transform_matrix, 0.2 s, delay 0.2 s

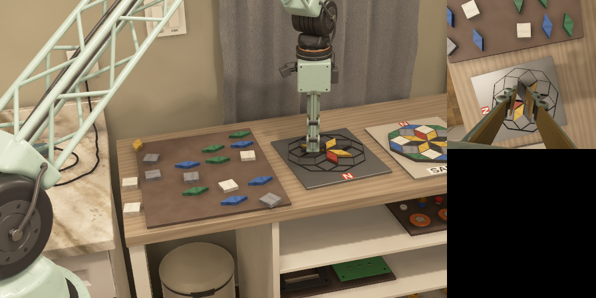R 897 302 53, 0 0 -100, 66 75 0, 25. Camera -43 -733 792, 47 74 -48, 83 -56 -6
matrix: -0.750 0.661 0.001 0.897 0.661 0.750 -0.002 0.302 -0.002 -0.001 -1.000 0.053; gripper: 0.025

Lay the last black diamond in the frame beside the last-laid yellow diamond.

matrix: -0.750 0.662 0.001 0.897 0.662 0.750 -0.003 0.302 -0.003 -0.002 -1.000 0.047; gripper: 0.020
